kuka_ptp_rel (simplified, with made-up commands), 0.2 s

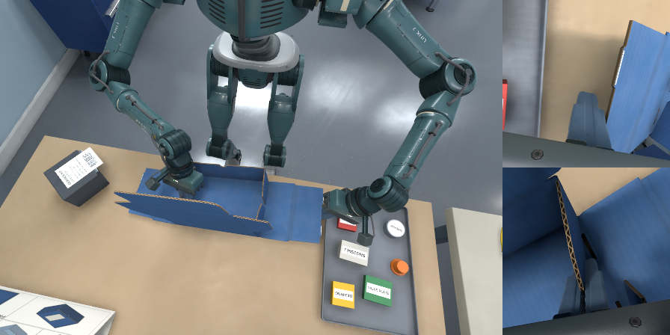R joints 42 29 -65 97 29 -76 78, 509 -104 26, 44 7 -89, -26 -94 -20, 2. L joints 52 59 -68 86 100 -60 13, 487 275 60, 11 -50 -86, -6 -87 50, 0. Torso joints 417. Base. Camera 688 119 757, -41 -7 -91, -18 98 1

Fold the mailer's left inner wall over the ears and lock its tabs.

R: PTP_REL {A1 0.08, A2 -0.70, A3 -0.74, A4 -0.42, A5 -1.33, A6 -0.82, A7 0.28}
R: GRIP(0.0)
L: PTP_REL {A1 1.32, A2 -0.68, A3 -0.03, A4 2.54, A5 -1.66, A6 -0.60, A7 4.08}
